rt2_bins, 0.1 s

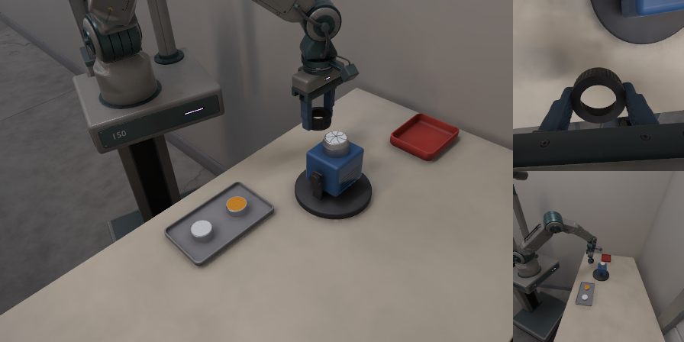R 449 338 95, 1 0 -100, 25 -97 0, 56. Camera 1117 -96 637, -70 29 -66, 44 90 -7

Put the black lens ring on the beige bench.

0 120 130 115 128 128 123 148
